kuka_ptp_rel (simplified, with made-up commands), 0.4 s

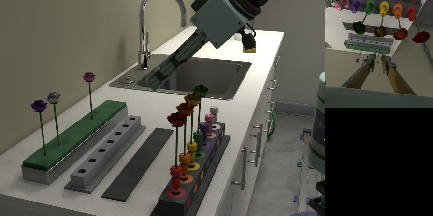R joints -30 32 100 -59 51 112, 864 217 270, 50 -48 -72, 67 74 -2, 22. Torso joints 148. Base. Camera 1194 1057 562, -35 -86 -38, -93 37 0

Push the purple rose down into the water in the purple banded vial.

PTP_REL {A1 4.72, A2 5.55, A3 -8.66, A4 0.63, A5 -1.57, A6 -5.55}
